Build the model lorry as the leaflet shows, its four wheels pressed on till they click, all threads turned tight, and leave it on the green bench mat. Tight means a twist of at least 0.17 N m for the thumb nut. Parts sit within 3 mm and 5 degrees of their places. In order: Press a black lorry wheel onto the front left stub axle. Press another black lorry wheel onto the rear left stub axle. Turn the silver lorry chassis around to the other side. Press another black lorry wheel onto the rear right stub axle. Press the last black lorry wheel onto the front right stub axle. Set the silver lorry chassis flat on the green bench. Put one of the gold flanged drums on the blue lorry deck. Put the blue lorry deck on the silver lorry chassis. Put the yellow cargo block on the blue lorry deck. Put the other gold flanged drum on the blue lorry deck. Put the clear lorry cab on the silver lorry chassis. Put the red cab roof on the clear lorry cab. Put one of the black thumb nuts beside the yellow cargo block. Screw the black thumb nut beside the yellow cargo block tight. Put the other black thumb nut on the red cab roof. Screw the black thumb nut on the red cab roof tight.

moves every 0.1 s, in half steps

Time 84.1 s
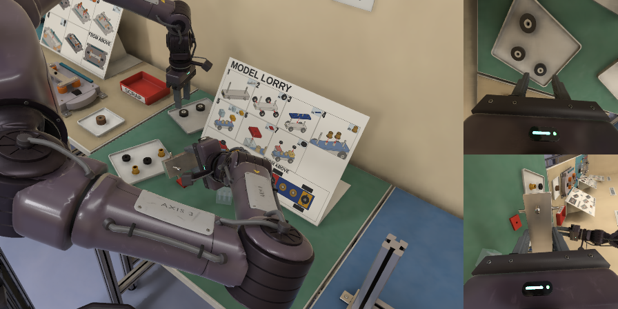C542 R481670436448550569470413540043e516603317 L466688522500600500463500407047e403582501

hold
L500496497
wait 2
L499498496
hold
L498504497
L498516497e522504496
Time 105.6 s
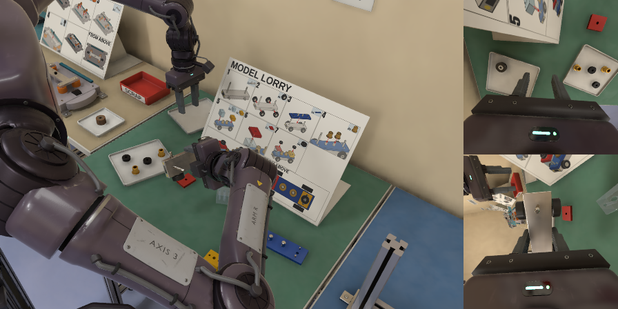C542 R481670436448550569530587460043e507623314 L474675498505600493437498422046e399581501

L518540594515492514500e572508489
L543540583510494507500e586516481
L558538567
L560534553503500500500
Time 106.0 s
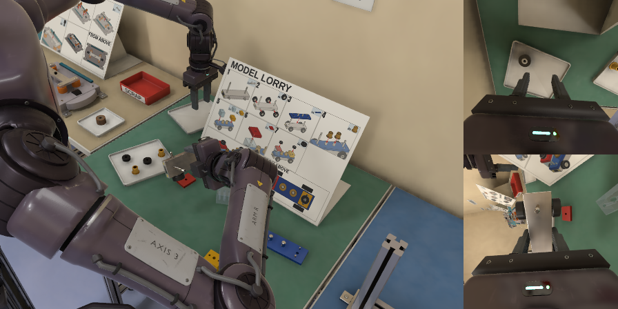C542 R481670436448550569530587460043e507623314 L483685516500600499440499420046e415584497

L549524536503500500500
L534516522
L518506507
hold
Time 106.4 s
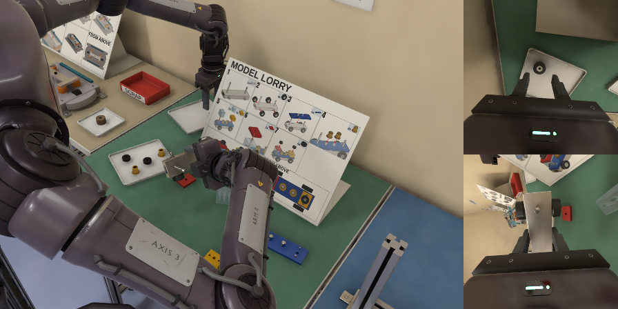C542 R481670436448550569530587460043e507623314 L490688521499600500440499420046e427588491

hold
hold
L499498498
hold
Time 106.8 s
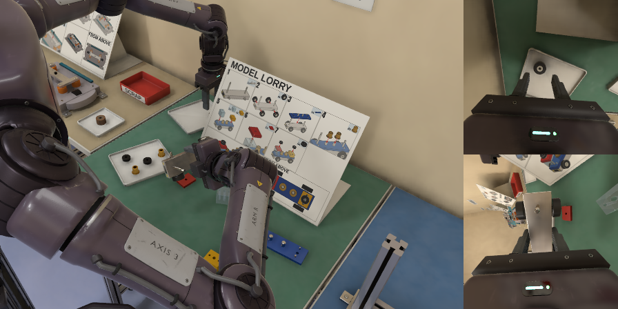C542 R481670436448550569530587460043e506623314 L490688521500600500440500420046e427588491

L498502497500496500500
L498508497500488500500
L498514497500480500500
L498520497502474499500
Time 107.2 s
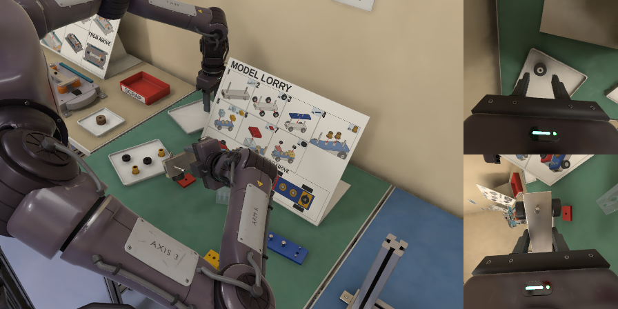C542 R481670436448550569530587460043e507623314 L490691521500600500450500414046e428590491

L499524498502474499500
L499528498500478500500
L498528497500484500500
L496526495
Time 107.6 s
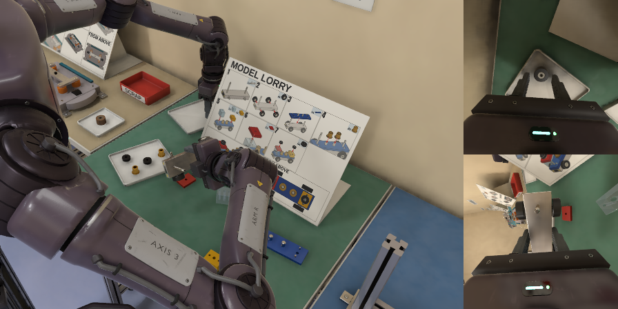C542 R481670436448550569530587460043e507623314 L490697522500600500463500407046e430595489

L498516497500500500460
L498506497500502500460
L496498495502500499460
hold
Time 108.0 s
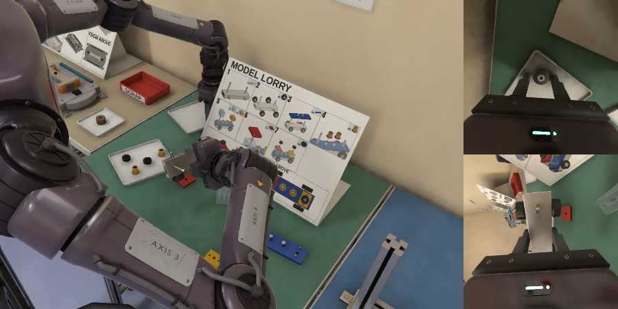C542 R481670436448550569530587460043e507623314 L490699521500600500463500407037e431597488

L496496498500500500460
L498498497500500500469
hold
hold
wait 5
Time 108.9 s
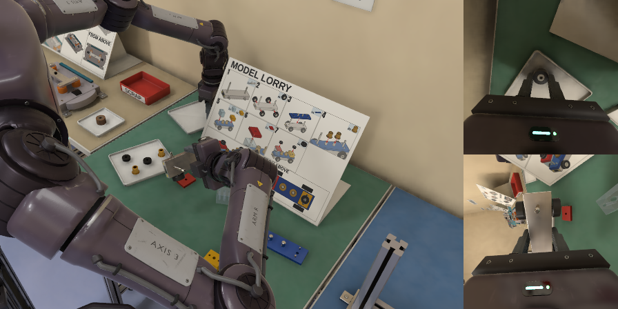C542 R481670436448550569530587460043e507623314 L490699521500600500463500407031e431597488

L495496496
L494496495
hold
hold
hold
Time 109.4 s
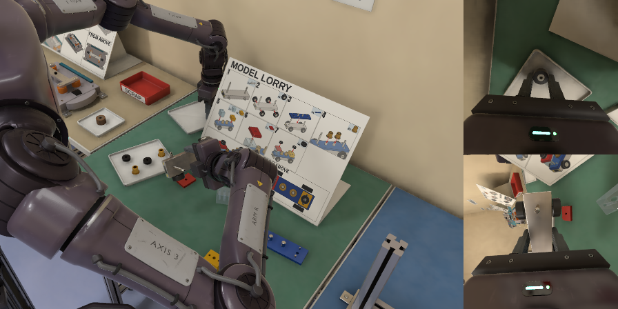C542 R481670436448550569530587460043e507623314 L490699521500600500463500407031e430596489

L498480497
L497460492499500498500
L487446470496506495500
L476442445491512492500
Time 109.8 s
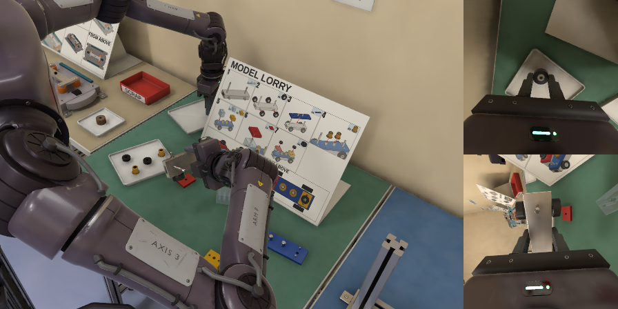C542 R481670436448550569530587460043e507623314 L490694520501600500462500407031e424592493

L469446423488516487500e423466538
L466454408488520484500e418472531
L464458402487522482500
L464458399484524482500
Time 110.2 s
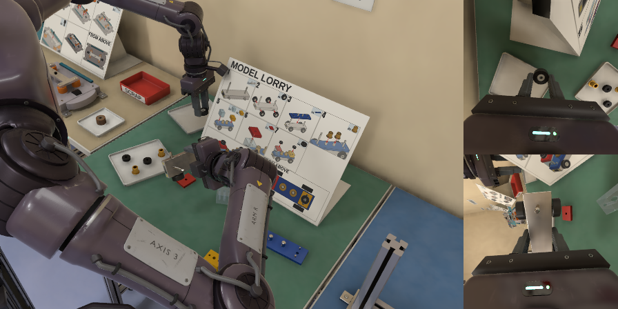C542 R481670436448550569530587460043e506623314 L482681500513599490448498415031e404585500

L465458401484524482500
L465458401485522484500
L465458401485522484500
L464458399485522484500
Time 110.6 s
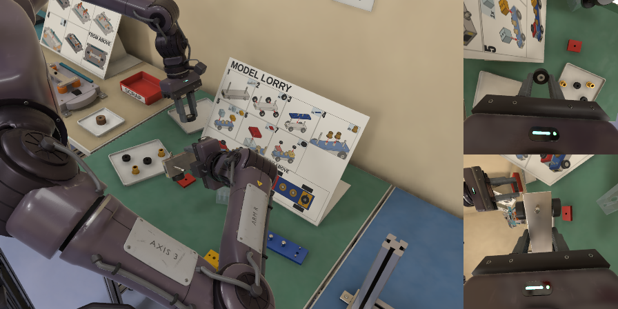C542 R481670436448550569530587460043e507623314 L475672479523595477434498425031e388585502

L466458398485522484500
L467456400485520484500
L471456399488516487500
L477456400493514490500
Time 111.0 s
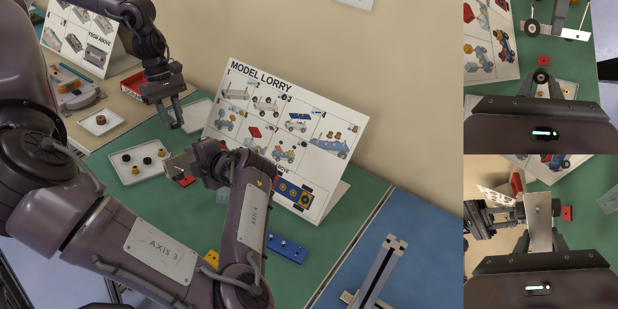C542 R481670436448550569530587460043e507623314 L468663457529588464423499436031e377585501

L485458404495510494500e508488501
L491462412
L494472432
L495480454
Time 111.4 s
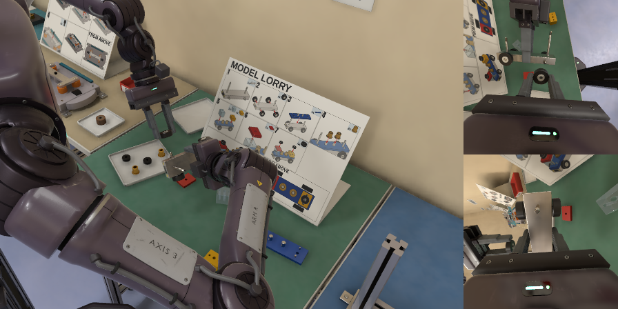C542 R481670436448550569530587460043e506623314 L466655439530587461421500439031e380583501

L496488475
hold
hold
hold
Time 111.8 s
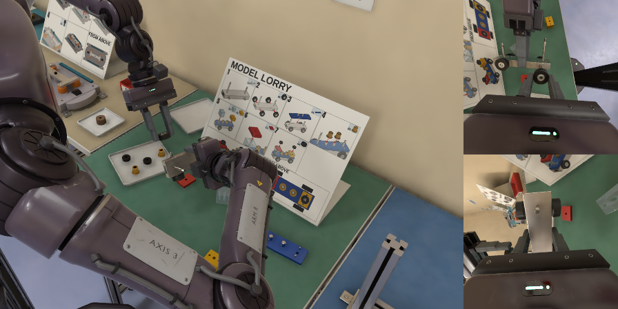C542 R481670436448550569530587460043e506623314 L466654436530587461421500439031e382583501

hold
L502500499
hold
hold
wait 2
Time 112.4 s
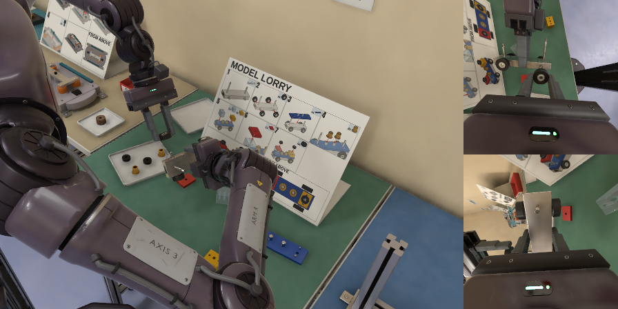C542 R481670436448550569530587460043e506623314 L466654436530587461421500439031e382583501

hold
hold
L502512493499500498500
L508524487
L509528486497502500500
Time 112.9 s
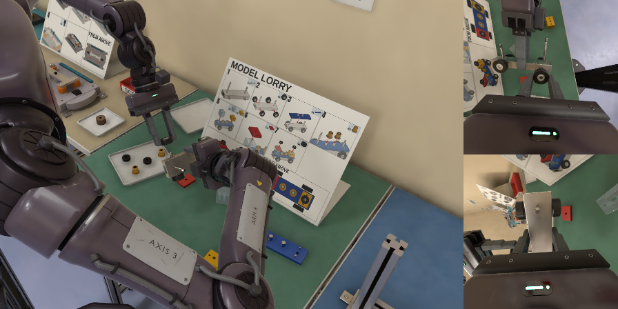C542 R481670436448550569530587460043e506623314 L467657434531586460420500440031e383584502

L509526486
L506518488
L501512492
L502510493
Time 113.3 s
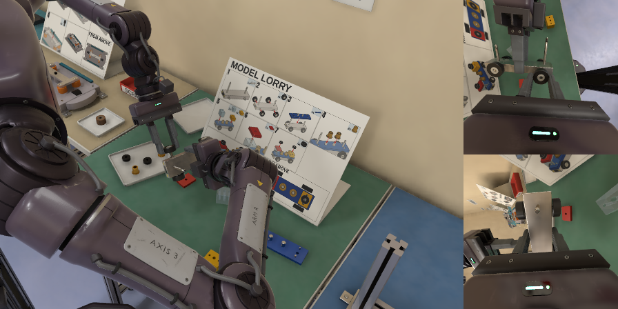C542 R481670436448550569530587460043e506623314 L469662433530586459420500440031e387586502

L501510492
L503514490
L506522488
L506522488
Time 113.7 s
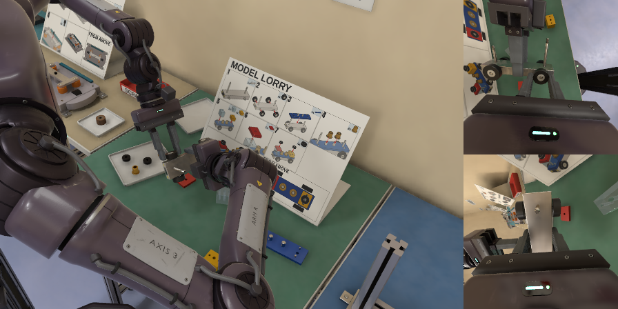C542 R481671436448551569531586459043e506623314 L470665431530586459420500440031e390587502

L506520488
L506520488e523502500
L504520489
L503518490
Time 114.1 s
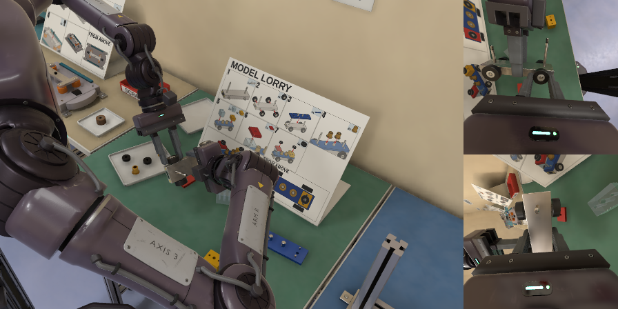C542 R482672435449553568533585459043e507623313 L471667430531586459420500440031e392588502

L501512492
L496502498
L494492502
L492484506
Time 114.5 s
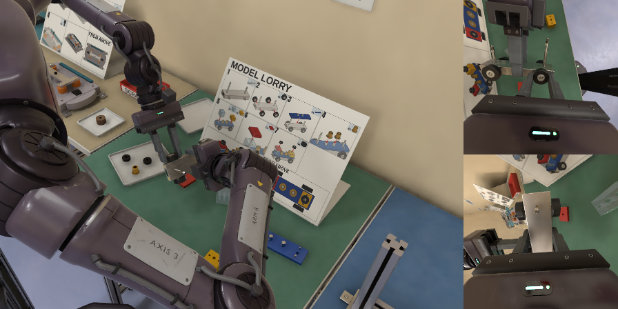C542 R482671436449552569532586459043e507623314 L470665431531586459420500440031e391587502

L492482506
L495488504
hold
hold
hold
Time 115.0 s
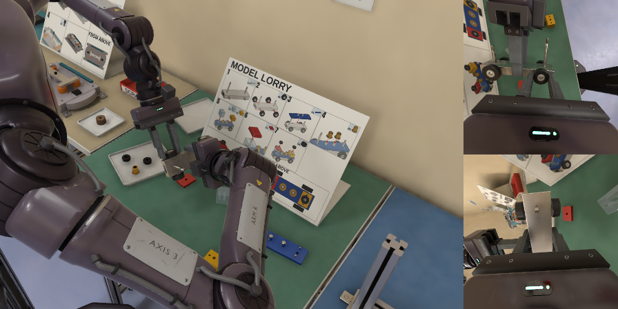C542 R481669436448550569530587460043e506623314 L469664432530586459420499440031e389586502

L497494500502500499510
hold
hold
L497496500499500498500
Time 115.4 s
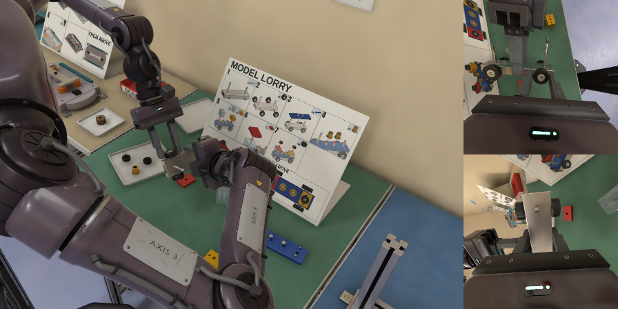C542 R481669436448550569530587460043e506623314 L469664432530586460420500440041e389586502

hold
L499496498
L495486504
R499498496500498497500 L488480511503500500500
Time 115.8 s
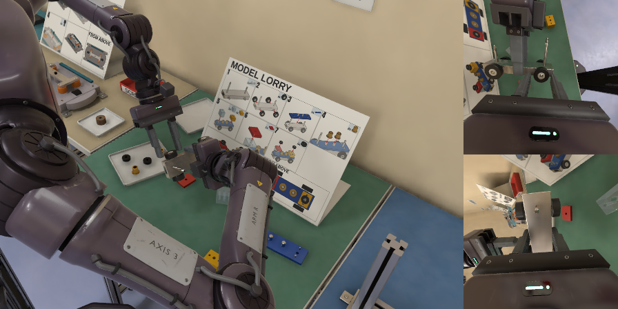C542 R481670436448550569530587460043e507623314 L469662432530586459420500440041e388586502

R496504491500492490500 L473486520508508504497
R492510486499484478500 L456502528515516506500
R490514483499474468500 L444532535524524509500
R487518480498468461500 L438560537532532513500
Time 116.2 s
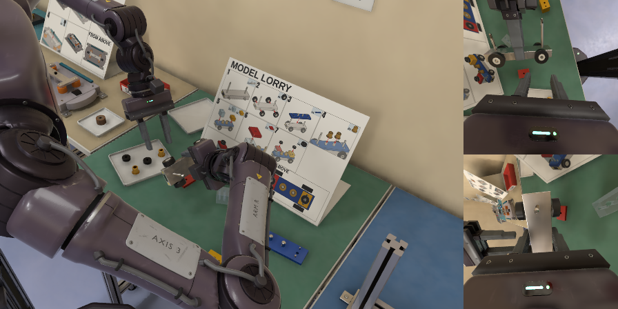C542 R480672434448559562548580464043e509620316 L460664439522591466414502450041e384584502

R488520477499466458500 L436570538535534514500
R489520476499466458500 L438568537535532514493e536504501
R489518476497464460500 L442562533532530513500
R489518476496462461500e516472538 L448554531530528513500
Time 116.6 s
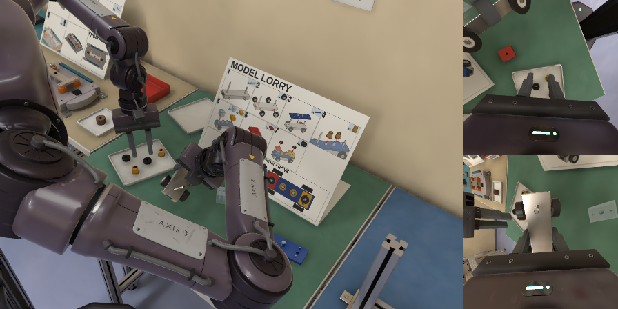C542 R477678429455576548578559481043e512616322 L447679447506599487404503474031e390586502

R492518476495462464500e514470539 L457544522524522509500
R489520476495462464500e511474542 L469530516516516505500
R489520476494460465500 L483514508510508503500
R491518474493458468500
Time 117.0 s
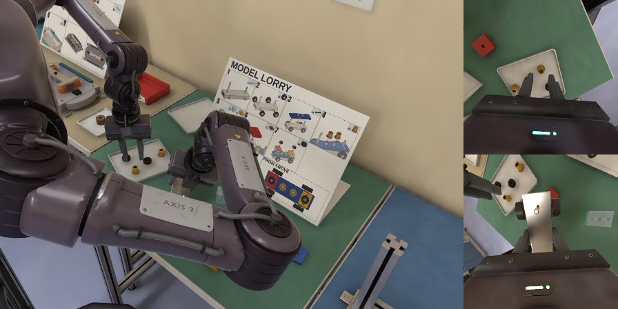C542 R475683424466589532594534506043e515610330 L440686452500600500401500486031e394588502

R491516474492458469500
R491516474490458470500 L500498497
R492516476488456471500
R492516476487456472500e496476561
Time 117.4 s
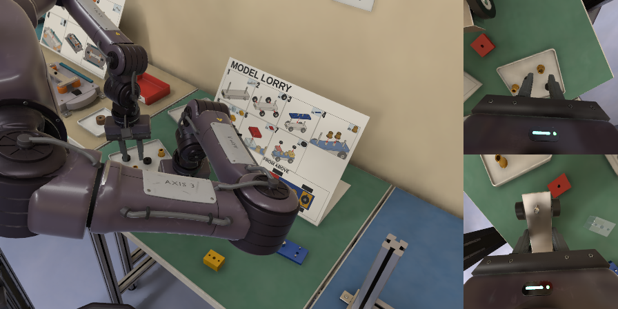C542 R474687419478596518594515532043e515606342 L440687451500600500401500486031e395588501

R492516476487456472500e495458569
R493514478488456474500e491448572
R496510481489462478500e487454565
R497510482491472484500e484474549
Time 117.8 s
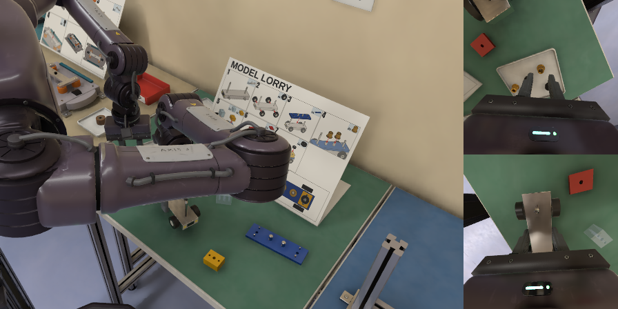C542 R472691415497600502577501563043e513596356 L440687452500600500401500486031e395588502

R499518488496486491500e487494530
R499524496e491510514
R499522496500500500500
R498516497
